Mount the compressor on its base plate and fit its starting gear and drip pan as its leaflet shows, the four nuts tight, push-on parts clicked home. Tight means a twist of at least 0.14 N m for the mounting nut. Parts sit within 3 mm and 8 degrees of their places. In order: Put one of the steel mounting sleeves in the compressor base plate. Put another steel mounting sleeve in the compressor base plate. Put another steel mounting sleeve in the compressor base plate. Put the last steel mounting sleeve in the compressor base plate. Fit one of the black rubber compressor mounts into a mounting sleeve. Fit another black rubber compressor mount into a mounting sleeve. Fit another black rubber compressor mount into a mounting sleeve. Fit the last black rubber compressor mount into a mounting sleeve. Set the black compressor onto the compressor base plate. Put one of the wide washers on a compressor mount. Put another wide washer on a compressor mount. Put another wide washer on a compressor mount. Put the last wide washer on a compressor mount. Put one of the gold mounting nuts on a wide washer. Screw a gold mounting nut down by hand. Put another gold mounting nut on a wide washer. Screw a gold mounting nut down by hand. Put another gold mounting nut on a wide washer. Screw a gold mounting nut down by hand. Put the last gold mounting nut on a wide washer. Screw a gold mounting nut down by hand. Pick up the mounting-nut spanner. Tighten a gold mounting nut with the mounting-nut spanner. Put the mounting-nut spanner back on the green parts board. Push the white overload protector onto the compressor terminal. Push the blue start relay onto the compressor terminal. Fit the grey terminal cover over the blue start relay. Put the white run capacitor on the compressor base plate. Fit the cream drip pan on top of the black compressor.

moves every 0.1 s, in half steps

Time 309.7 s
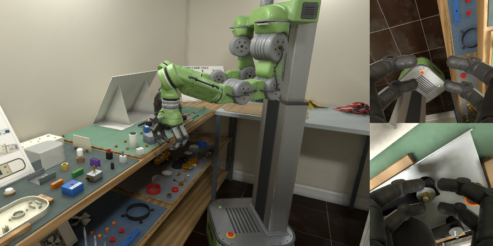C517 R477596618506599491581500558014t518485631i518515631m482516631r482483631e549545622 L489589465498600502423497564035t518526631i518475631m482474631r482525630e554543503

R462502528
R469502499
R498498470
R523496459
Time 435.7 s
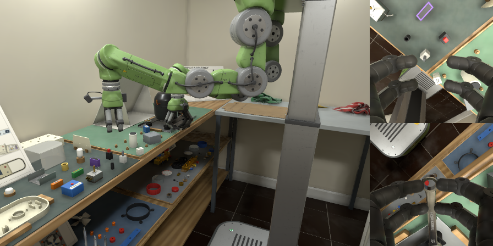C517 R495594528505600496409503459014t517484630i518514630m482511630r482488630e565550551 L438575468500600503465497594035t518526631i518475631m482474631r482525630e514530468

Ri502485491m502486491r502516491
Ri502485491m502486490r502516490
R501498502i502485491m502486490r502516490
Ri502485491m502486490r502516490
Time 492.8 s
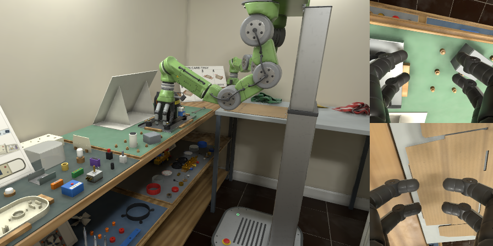C517 R591593724498600497585500447028t518478630i518522630m482522631r482478631e603523649 L477587534491599491483489402066t518541646i518459647m482460647r482541647e550552512

L459504429507402510500e480502489
L462502430508404512500
L465502432509408511500
L472500442509422509500
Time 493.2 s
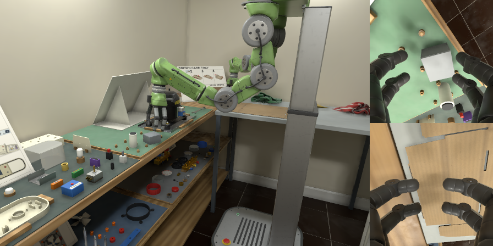C517 R591593724498600497585500447028t518478630i518522630m482522631r482478631e603523649 L469587520490599491550497413066t518541646i518459647m482460647r482541647e545553510

L479500454506438508500
L488500473502464505500
L495500489501486502500
L501500497
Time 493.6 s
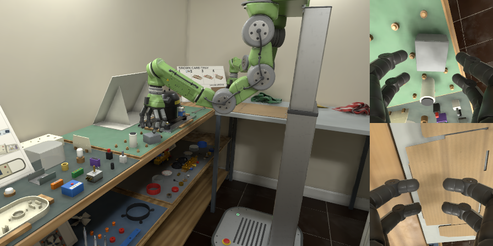C517 R591593724498600497585500447028t518478630i518522630m482522631r482478631e603523649 L466588515490599491568500427066t518541646i518459647m482460647r482541647e543555508

hold
L501500497
L502516499
L502534499e513510499
L502544499
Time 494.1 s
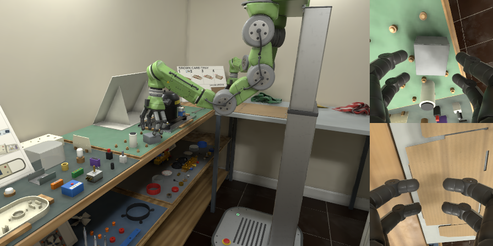C517 R591593724498600497585500447028t518478630i518522630m482522631r482478631e603523649 L466591515490599491568500427066t518541646i518459647m482460647r482541647e544556508

L501540497499502503500
L501524497
L502508499
hold
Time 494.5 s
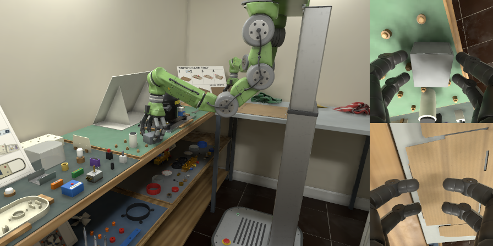C517 R591593724498600497585500447028t518478630i518522630m482522631r482478631e603523649 L466597515489599490567500426066t518541646i518459647m482460647r482541647e546558508

hold
Lt500498500i500502500m500502500r500498500
Lt500492500i500508500m500508500r500492500
Lt500488500i500512500m500512500r500488500
Lt500489500i500512500m500511500r500488500
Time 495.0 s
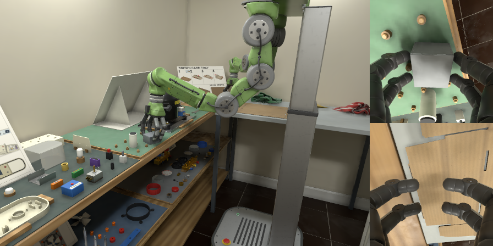C517 R591593724498600497585500447028t518478630i518522630m482522631r482478631e603523649 L466597515489599490567500426053t518534646i518465647m482466647r482535647e546558508

Lt500494499i500510498m500510498r500490498
Lt500485496i500524493m500524493r500477493
L501500497t500474491i500538485m500538485r500463485
Lt500472490i500540483m500540483r500460483
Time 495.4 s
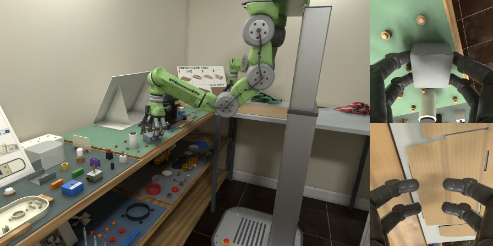C517 R591593724498600497585500447028t518478630i518522630m482522631r482478631e603523649 L466597515489599490567500426046t518531646i518469646m482469646r482531646e546558508

hold
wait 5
L501478497
L501454497
L503438503
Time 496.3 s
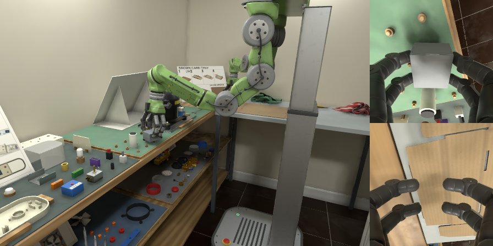C517 R591593724498600497585500447028t518478630i518522630m482522631r482478631e603523649 L466592515489599490567500426046t518531646i518469646m482469646r482531646e545556508

L510436513499500498500
L525448541498502496500
L542464569498504495500
L553480588497504493500
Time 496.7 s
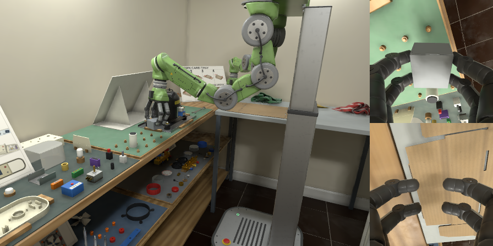C517 R591593724498600497585500447028t518478630i518522630m482522631r482478631e603523649 L471581524490599489566498425046t518531646i518469646m482469646r482531646e545550511

L558490595497506493500
L562496593498512495500
L568498588500518496500
L577500577502530499500
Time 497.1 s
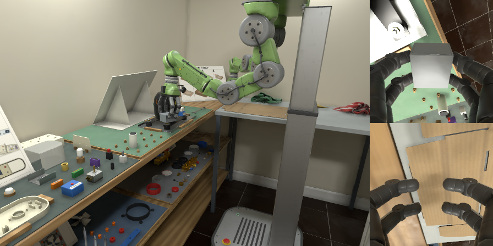C517 R591593724498600497585500447028t518478630i518522630m482522631r482478631e603523649 L484580544492599487560494420046t518531646i518469646m482469646r482531646e551546515

L585504567504546505500
L590510539505566515500
L588514506504582524500
L575516477501586530500
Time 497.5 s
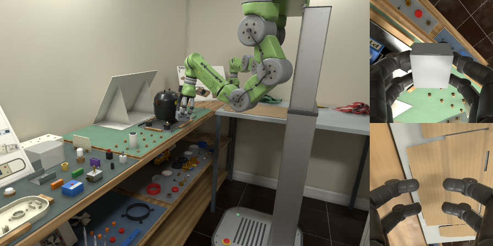C517 R591593724498600496585500447028t518478630i518522630m482522631r482478631e603523649 L502582553478597496519500402046t518531646i518469646m482469646r482531646e566554507

L559514460496584535500
L545514464490584537500
L535510475482584539500
L525508487474584540500
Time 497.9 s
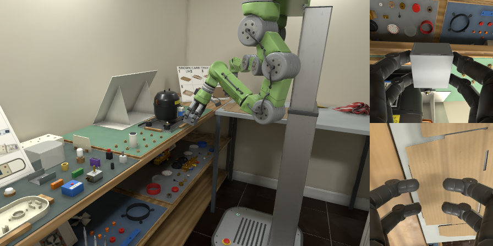C517 R591592723498600497585500447028t518478630i518522630m482522631r482478631e603523649 L512584547454588511459490409046t518531646i518469646m482469646r482531646e584559484

L518506496469584543500e532468405
L514504502463580545500e510470414
L512504508460578547500e491480425
L508504514454574549500e473492440
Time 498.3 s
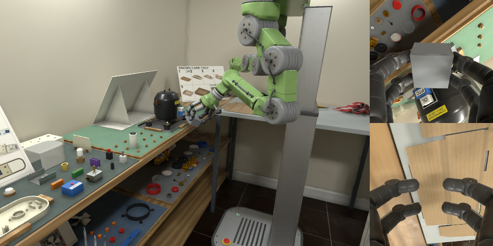C517 R591593724498600497585500447028t518478630i518522630m482522631r482478631e603523649 L515585548438575521426451454046t518531646i518469646m482469646r482531646e587554467

L504502518452570550500
L503502521449566552500
L502502523445562553500
L501502526441558555500
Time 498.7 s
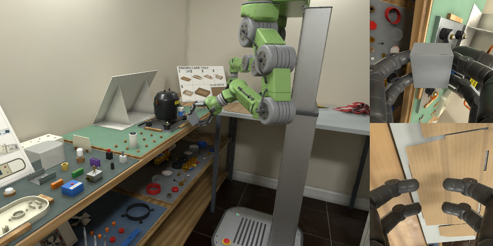C517 R591593724498600497585500447028t518478630i518522630m482522631r482478631e603524649 L515585553425559530443419515046t518531646i518469646m482469646r482531646e578552459

L499502527438554557500
L498500529436548557500
L498500529434544558500
L497500532432540559500
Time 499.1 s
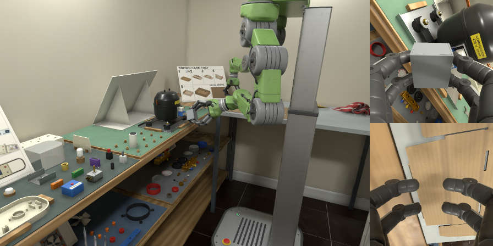C517 R591593724498600497585500447028t518478630i518522630m482522631r482478631e603524649 L514585560416541536492426567046t518531646i518469646m482469646r482531646e571554461

L496500535430536560500
L495500533433530556500
L496498530438524552500
L494498527444518547500
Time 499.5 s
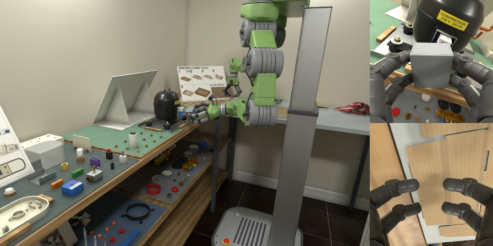C517 R591593724498600497585500447028t518478630i518522630m482522631r482478631e603524649 L513584568411523540533472590046t518531646i518469646m482469646r482531646e568557467

L496500521454512538500
L497500512471508524500
hold
hold
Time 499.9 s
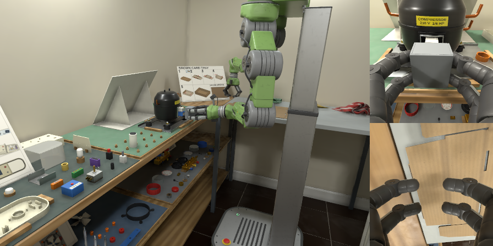C517 R591593724498600497585500447028t518478630i518522630m482522631r482478631e603524649 L512584571410515541542500591046t518531646i518469646m482469646r482531646e569558470

hold
Re501490502 L490500502e509490509
L477500508
L470500511
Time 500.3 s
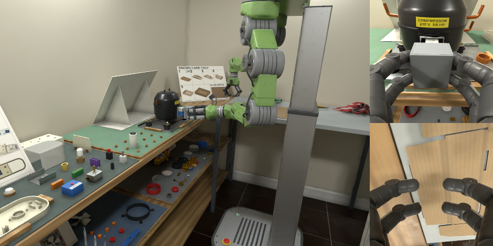C517 R591592724498600497585500447028t518478630i518522630m482522631r482478631e603522650 L510584572410515541542500591046t518531646i518469646m482469646r482531646e571557471

L470502511
L472498510
L477498508
L486500504
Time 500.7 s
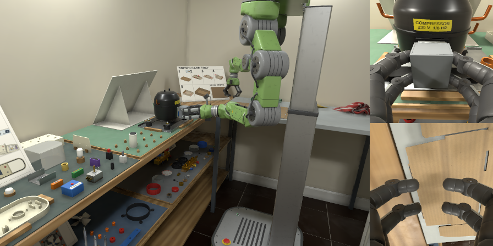C517 R591593724498600497585500447028t518478630i518522630m482522631r482478631e603522649 L504585575410515541542500591046t518531646i518469646m482469646r482531646e574558475

L494502501
L500500500
L501496502
L500494500
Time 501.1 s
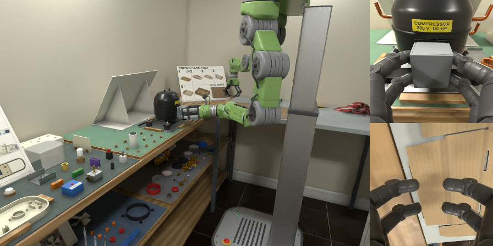C517 R591593724498600497585500447028t518478630i518522630m482522631r482478631e603523649 L503585576410515541542500591046t518531646i518469646m482469646r482531646e574559476

L498496496
L498498495
L498500495
L498502496
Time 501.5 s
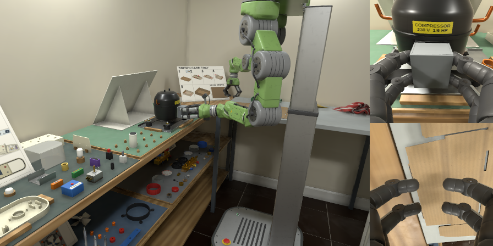C517 R591593724498600497585500447028t518478630i518522630m482522631r482478631e603522650 L502584575410515541542500591046t518531646i518469646m482469646r482531646e575559476

L499504498
L497502499
L497498499
hold
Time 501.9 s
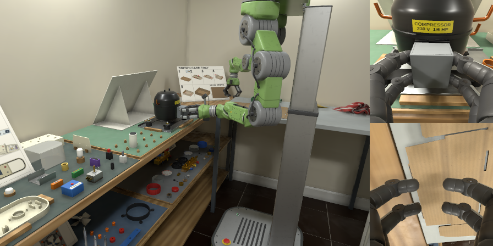C517 R591593724498600497585500447028t518478630i518522630m482522631r482478631e603522650 L502585576410515541542500591046t518531646i518469646m482469646r482531646e575559476

L499498498
hold
hold
L497498499
L492498501
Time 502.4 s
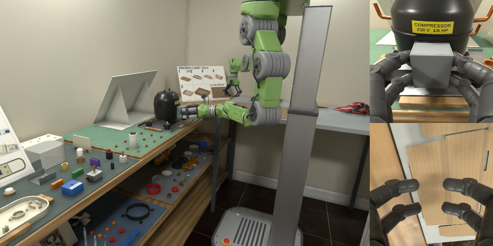C517 R591593724498600497585500447028t518478630i518522630m482522631r482478631e603522649 L501585576410515541542500591046t518531646i518469646m482469646r482531646e575559477

L490498502
L486498504
L483498506
L480498509
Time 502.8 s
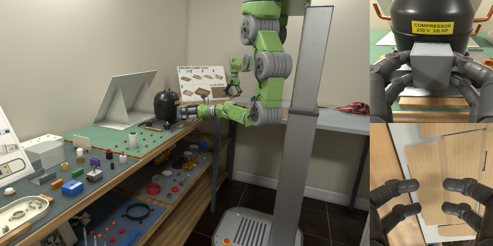C517 R592592723498600497585500447028t518478630i518522630m482522631r482478631e603522649 L501585576410515542542500591046t518531646i518469646m482470646r482531646e576559477

hold
L483498506
L490498502
L497498499
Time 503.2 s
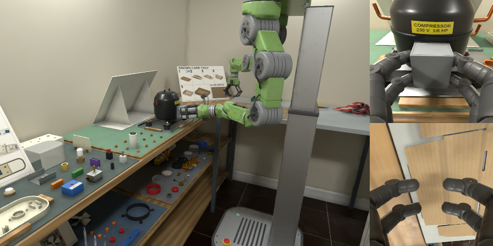C517 R591592723498600497585500447028t518478630i518522630m482522631r482478631e603523649 L501585576410515542542500591046t518531646i518469646m482469646r482531646e576559477

L503498497
L508498494
L510498493
hold
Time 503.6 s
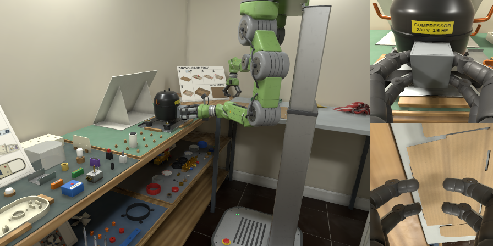C517 R590593724499600497585499447028t518478630i518522630m482522631r482478631e602522650 L501585576410515541542500591046t518531646i518469646m482469646r482531646e575559476

hold
L505498496t500479494i500530490m500530490r500470490
L503498497t500493499i500511498m500511498r500489498
L503498497t500501500i500499500m500499500r500501500
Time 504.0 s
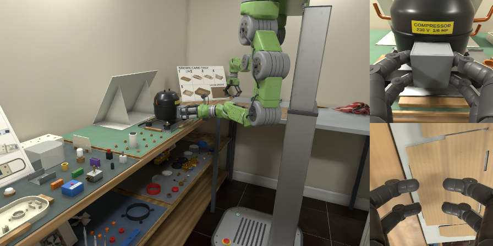C517 R591593724498600497585500447028t518478630i518522630m482522631r482478631e603523649 L501585576410515541542500591047t518532646i518469646m482469647r482532646e575559477

Lt500501500i500499500m500499500r500501500
Lt500501500i500499500m500499500r500501500
Lt500502500i500499500m500498500r500501500
Lt500505500i500495500m500494500r500505500
Lt500507500i500493500m500493500r500507500
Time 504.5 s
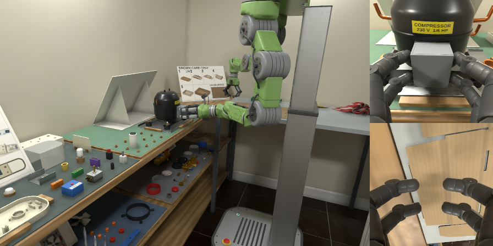C517 R591593724498600497585500447028t518478630i518522630m482522631r482478631e603522649 L501584576410515541542500591056t518537646i518465646m482464647r482536647e575559477

Lt500505500r500505500
Li500497500
L505500496t501495500i500505500m500505500r500495500
L523500488t501489500i500511500m500511500r500489500
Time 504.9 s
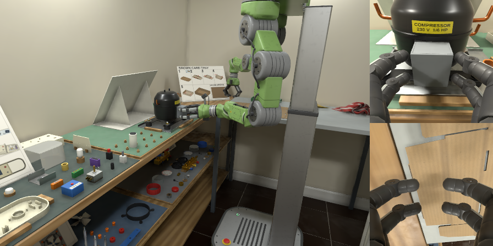C517 R591593724498600497585500447028t518478630i518522630m482522631r482478631e603522649 L502585576410515541542500591059t518538646i518463646m482462647r482537647e575559476

L539494480t500495499i500507499m500507499r500493499
L541478479t500499500i500501500m500501500r500499500
L538458483499498498500t500501500i500499500m500503500r500497500
L541436493498498490500t500491499i500513498m500513498r500487498
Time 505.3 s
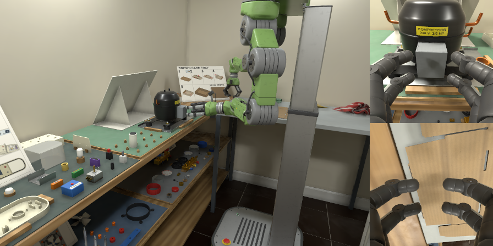C517 R591592723498600497585500447028t518478630i518522630m482522631r482478631e603522650 L511579572410517541541500591051t519534646i518467646m482468646r482531646e571556471

L548422505497498479500t500500501i500500501m500501500r500500501
L564418511496496467500t500497500i500502500m500500501r500500501
L576420512496494456500t500500501i500497501m500496501r500504501
L575426510493492446500e492498569
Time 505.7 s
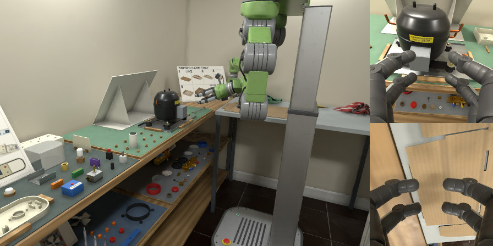C517 R591593724498600497585500447028t518478630i518522630m482522631r482478631e603522650 L525563574417541537538492592043t519529647i518471646m482471647r482529647e564553474

L558436502492490438500e515500583
L517452490490486430500
L472472477492482429500
L432492467493478435500
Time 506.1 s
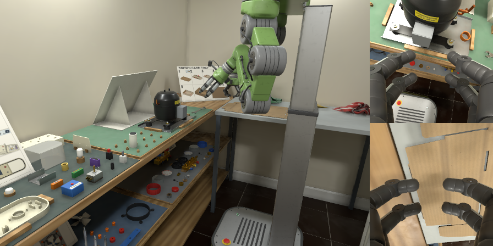C517 R591593724498600497585500447028t518478630i518522630m482522631r482478631e603522650 L526556571443578526521483596042t519529647i518471647m482471647r482529647e569551490

L408508462492478444500
L396518459491480451500
L395524457493480459500
L397526452492482467500
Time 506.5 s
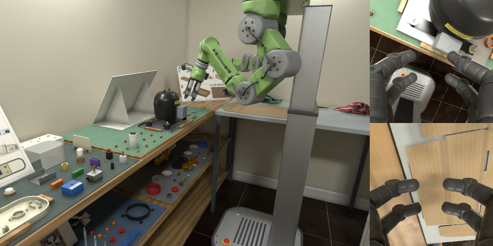C517 R591593724498600497585500447028t518478630i518522630m482522631r482478631e603522649 L505561563470594515501485599042t519529647i518471647m482471647r482529647e568545505

L398528445491482471500
L404528438493482475500
L408528432493484479500
L414530427493484484500
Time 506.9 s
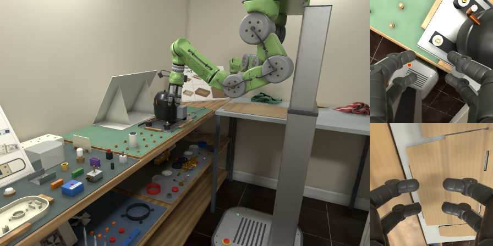C517 R591593724498600497585500447028t518478630i518522630m482522631r482478631e603522649 L485567550488599507487491599042t519529647i518471647m482471647r482529647e555539512

L419530422492484486500
L424530418492486488500
L427530415494488492500
L429528411495488494500
